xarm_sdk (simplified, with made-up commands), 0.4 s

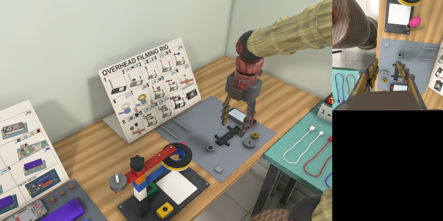R 379 -175 179, 0 2 -100, 99 14 1, 59. Base. Camera 32 440 795, 57 -52 -64, -67 -74 0
arm.set_servo_cartesian([379.1, -175.3, 178.7, 179.6, -1.1, 98.3])
arm.set_gripper_position(380)
base.move(0.0, 0.0, 0.0)

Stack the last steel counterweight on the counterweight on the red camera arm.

arm.set_servo_cartesian([371.6, -267.1, 113.3, 180.1, -0.1, 99.5])
base.move(0.1, 0.0, 0.0)
